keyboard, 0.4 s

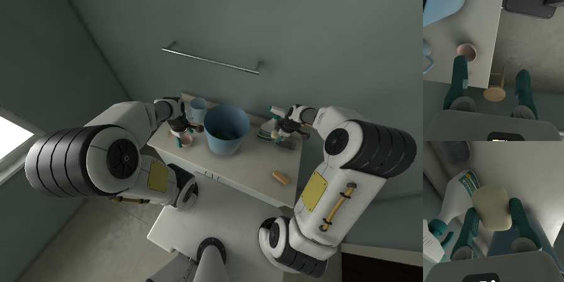R 341 591 401, 3 99 17, -37 16 -92, 44. L -119 532 346, 5 100 2, -51 5 -86, 72. Camera 1595, 0 85 53, 100 0 0

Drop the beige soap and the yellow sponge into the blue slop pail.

R> a81 r40 w13 i2 q1 j1 x10
